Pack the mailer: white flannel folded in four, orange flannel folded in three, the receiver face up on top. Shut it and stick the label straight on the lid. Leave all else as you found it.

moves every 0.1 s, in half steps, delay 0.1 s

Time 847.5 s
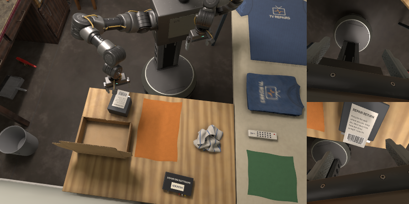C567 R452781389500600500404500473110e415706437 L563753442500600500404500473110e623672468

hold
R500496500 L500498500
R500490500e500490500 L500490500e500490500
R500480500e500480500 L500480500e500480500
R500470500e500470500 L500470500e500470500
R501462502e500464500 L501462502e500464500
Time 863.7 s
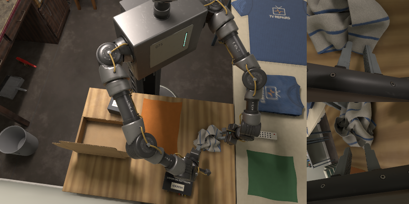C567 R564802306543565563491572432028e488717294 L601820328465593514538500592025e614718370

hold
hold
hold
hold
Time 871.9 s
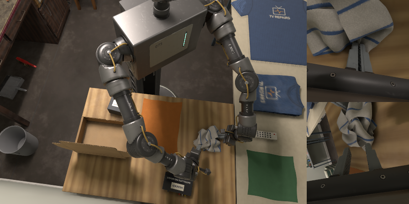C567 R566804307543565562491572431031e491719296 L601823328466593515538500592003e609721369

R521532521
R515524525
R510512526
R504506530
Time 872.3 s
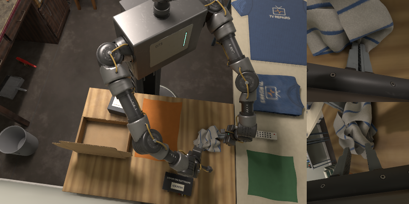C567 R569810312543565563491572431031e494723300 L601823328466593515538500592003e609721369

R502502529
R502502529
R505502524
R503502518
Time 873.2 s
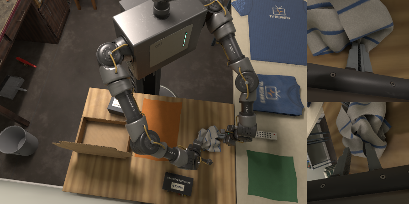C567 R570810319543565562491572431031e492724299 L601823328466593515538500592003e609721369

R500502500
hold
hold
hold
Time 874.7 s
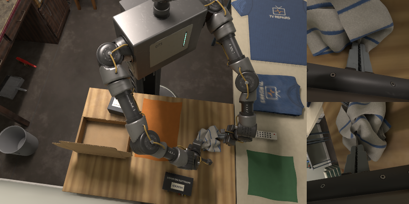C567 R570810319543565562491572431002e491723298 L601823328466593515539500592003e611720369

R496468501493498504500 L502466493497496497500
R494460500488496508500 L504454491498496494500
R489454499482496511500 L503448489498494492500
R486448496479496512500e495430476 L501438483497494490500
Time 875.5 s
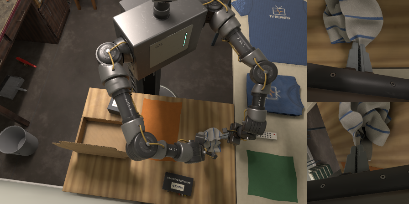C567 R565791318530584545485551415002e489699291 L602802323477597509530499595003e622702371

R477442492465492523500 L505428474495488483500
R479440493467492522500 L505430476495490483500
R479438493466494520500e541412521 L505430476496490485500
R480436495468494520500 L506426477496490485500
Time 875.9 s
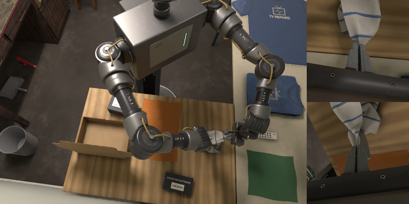C567 R561779316515596525484527405002e496682293 L603787317488599503523499597003e622692370

R481430493471494516500 L504420478498490486500
R484428496477496515500 L501418481499492488500
R486422496482496511500 L501412481497494490500e481426493
R487416498486498510500 L500406485498496492500e483416499
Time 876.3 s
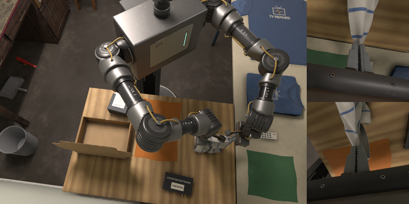C567 R557765315504600506485507401002e501667298 L604771313497600501516500599003e619679368

R489412499490498507500 L501402489e480414502
R492410500 L500398492499498498500e478418504
R494408500 L502396493e477422507
R496404499 L502394493e472418510
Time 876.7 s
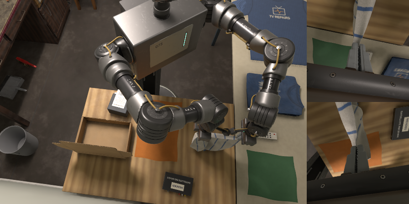C567 R556747315501600500486500401002e499653301 L604751311500600499514501599003e615662369

R496402499 L500394494e465420510
R494406502 L500394494e463430509
R494410502e483428534 L501398496e457432510
R494420502e484428540 L503410495e457442508
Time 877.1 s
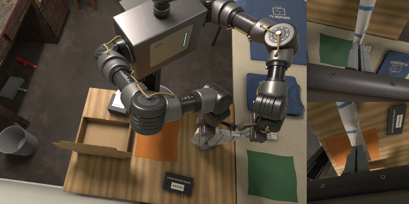C567 R555727315501600501486501401002e494640306 L604729309500600500514500599003e608647372

R496428499e488440537 L503420495
R496442499 L503436497
R496456499 L503450495
R498470499 L503466497
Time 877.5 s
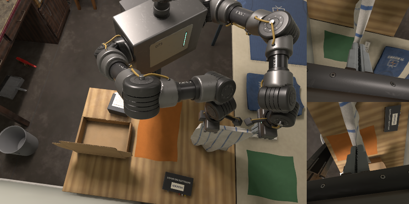C567 R554713315501600500486501401002e491630312 L604714309499600499514501599003e601639373

R498480499 L503476497
R498490501499500502500
hold
L504502501
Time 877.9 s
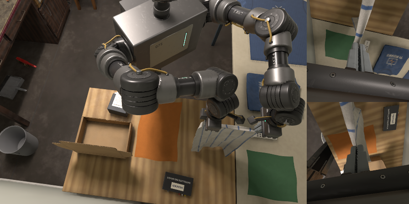C567 R554709315501600500486500401002e491629313 L604709308499600500514500599003e599638373

hold
L504502499
hold
hold
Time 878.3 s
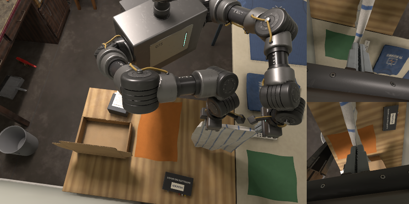C567 R554709315501600500486500401002e491629313 L604709308499600500514500599003e599638373

hold
hold
hold
hold
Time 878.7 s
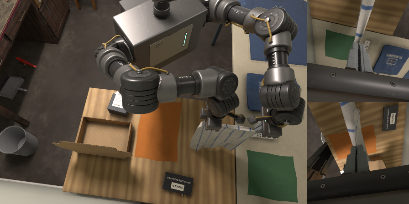C567 R554709315501600500486500401002e491629313 L604709308499600500514500599003e599638373

hold
hold
hold
hold
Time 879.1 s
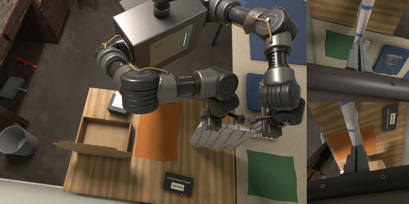C567 R554709315501600500486500401002e491629313 L604709308499600500514500599003e599638373

hold
hold
hold
hold
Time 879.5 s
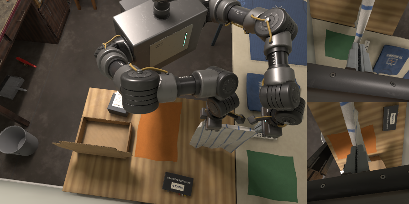C567 R554709315501600500486500401002e491629313 L604709308499600500514500599003e599638373

hold
hold
hold
hold
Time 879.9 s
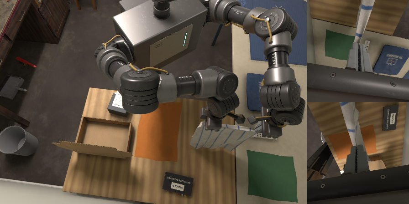C567 R554709315501600500486500401002e491629313 L604709308499600500514500599003e599638373

hold
hold
hold
hold
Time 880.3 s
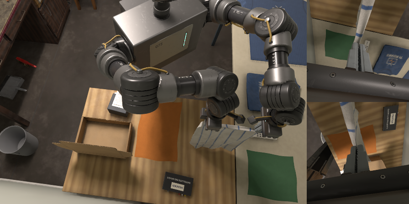C567 R554709315501600500486500401002e491629313 L604709308499600500514500599003e599638373

hold
hold
hold
hold
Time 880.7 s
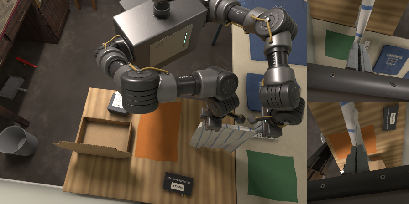C567 R554709315501600500486500401002e491629313 L604709308499600500514500599003e599638373

R499506502 L503512503
R498510507 L504524507
R501520518 L506538519
R505528532 L509544531
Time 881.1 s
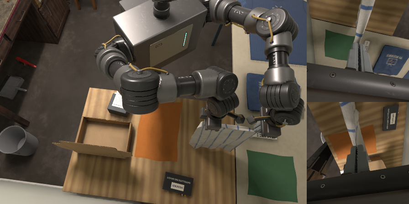C567 R554710316501600500486500401002e492629313 L604712309499600500514500599003e603639374

R507538548 L511548545
R509544560 L512550557
R507554567 L512556565
R507560569 L511560568
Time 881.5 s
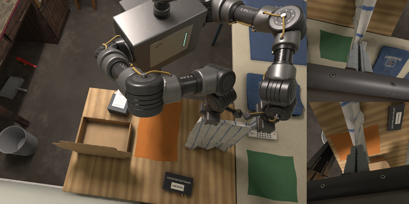C567 R556718325500600500486500401002e497634312 L605722319500600500514500599003e617641381

R507566567e542532502 L511566568
R507572567e548536507 L510572566
R507574567 L512574565
R507574569 L512576565e550536529
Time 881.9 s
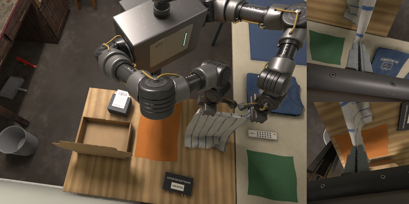C567 R558731339500600500486500401002e506641313 L607735332500600500514500599003e630648388

R507574569 L513576567
R505576569 L512576569
R505576569 L510576570
R506576571 L511574568
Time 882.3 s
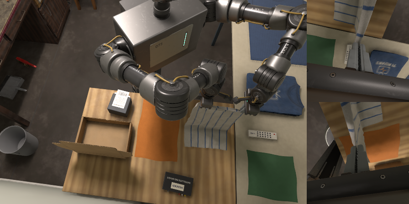C567 R559745352500600500486500401002e518651317 L609749345499600500514500599003e640656394

R506574571 L511574568
R508574571e558554542 L511574568
R505574569e556558542 L511574568e529546527
R505572567e549578532 L510572566
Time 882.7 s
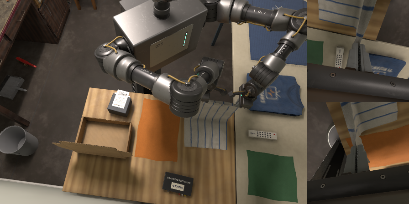C567 R561760365500600500486500401002e530662324 L611764359499600500514500599003e647666400

R504568549e538582523 L507568548
R501566527e524584510 L505566526
R496560493e502576485 L500560494
R490556463 L496554466
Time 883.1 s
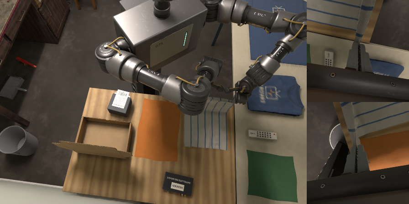C567 R563773374500600500486500401002e535678326 L612777367499600500514500599003e649675401

R487552439 L494550441
R486550429 L491546434
R486550429 L491546432
R486550429 L491548432
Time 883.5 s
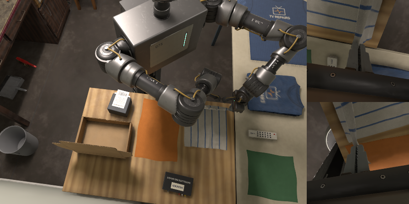C567 R561784361500600500486500401002e528686317 L611787356499600500514500599003e643682391

R487552433 L494550435
R488554437 L493550440
R489558441 L494552443
R488560445e478534481 L493554448
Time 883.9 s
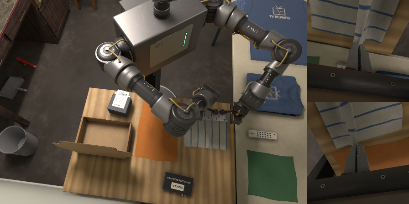C567 R559794348500600500486500401002e522693310 L609797343499600500514500599003e636691382

R489560447 L494556452
R490560449 L495554454
R490562451 L495554454e452542462
R489560453e476548488 L495554454
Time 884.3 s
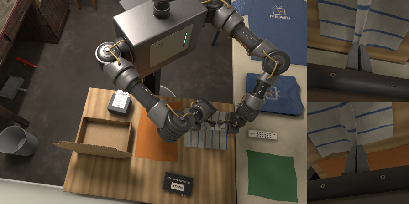C567 R558806337500600500486500401002e518700308 L607807333499600500514500599003e628699375

R490558457e472556489 L496552457
R491554463 L496548466
R492544473 L499538475
R495536483 L499532484
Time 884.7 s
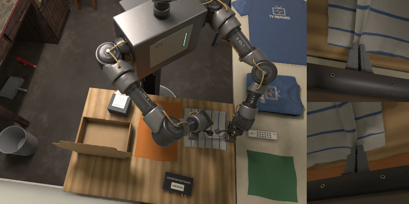C567 R556816328500600501486501401002e514709306 L606817325499600500514500599003e619707370

R495526489 L502522491e485530498
R495518495 L501514496e495526504
L502508499
R496506501
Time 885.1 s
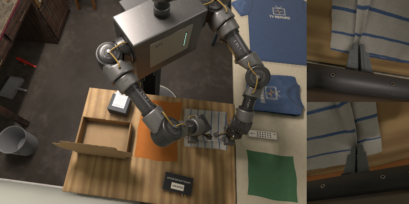C567 R556821326500600500486500401002e513712307 L606821323499600500514500599003e617712370

hold
L502502501
hold
R496502501500500500523 L502504501499500498523
hold
L501502502
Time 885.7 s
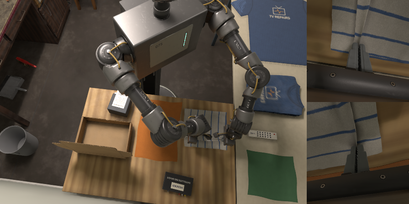C567 R556821326501600500486500401015e513712306 L606821323500600500514500599003e617712370

hold
hold
hold
hold
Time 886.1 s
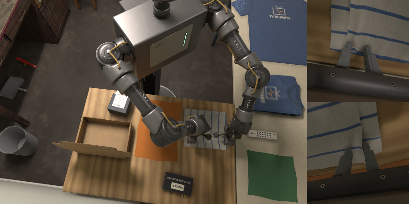C567 R556821326500600500486500401025e513712306 L606821323500600499514500599026e617712370

R500500500
R499498496 L499498496
R500496492 L497496490
R498486484e487500489 L498486484500498500500
R495470476500498500500e478492481 L497470482
R492450471502488499500 L498454494500488500500
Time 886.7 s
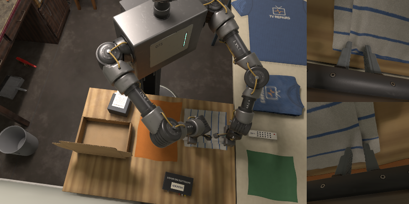C567 R555819324500600500486500401025e510711304 L606819321500600499513501599026e615710369

R488432472501474498500 L501442518500476500500
R489428476503458495503 L509444554500458500503
R491436484505442495500 L515452587500442500500
R502456487507430494500 L518464615501428502500
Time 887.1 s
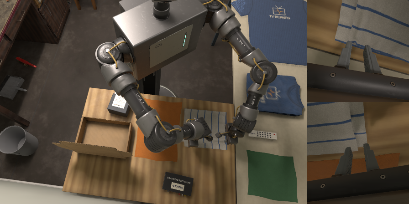C567 R553806319503600502508502400025e505700298 L607809327501600499492501600026e628704376

R519474488506424492500e504462499 L519468626501422502500e593488592
R539492491506420492500e524474512 L511474626502420501500e578490590
R554504493506420492500e541490526 L498480615502420501500
R562512493508420491500 L472492598502420501500
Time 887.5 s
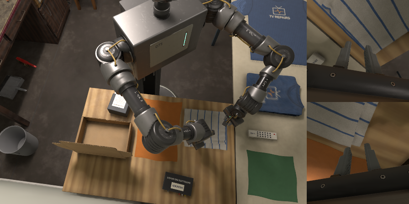C567 R558802317505600509559504419028e509694300 L609802351500600499442501581029e644702394

R566514491507420490500e548522536 L440504575502420501500
R564514492505424490500e547534541 L413514552502424499500
R556514492504432491500e548538543 L401520532502430499500
R546510495504444493500e544532544 L409520518500442500500
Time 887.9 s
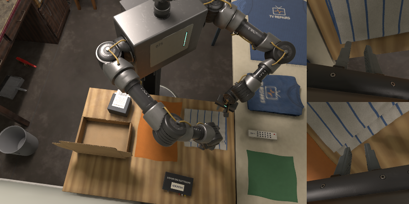C567 R571804315504599516592503461028e518700308 L597803365500600500408501539029e642709393

R532508497503460495500e533528536 L433516513501458502500e465524464
R521504500501476498500e519520524 L463508509501476502500e477504477
L485504504e490498488
L496500501500498500500
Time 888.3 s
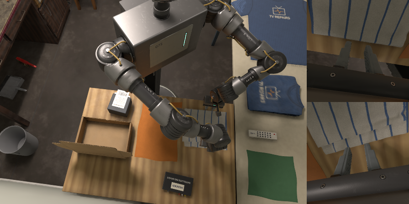C567 R578806315503598519599500486028e523704314 L585806368500600500401500514029e637712387

L498500501
hold
hold
hold
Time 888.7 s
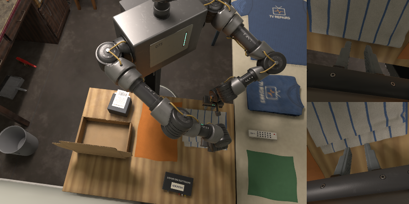C567 R577806314502598519599500486028e523704314 L585806368500600500401500514029e636712387

R501516512492500500500 L501510498
R501534525486500502500 L500520494
R502556543478500502500e519542530 L500532492
R502568545474500503500e521558544 L499536490
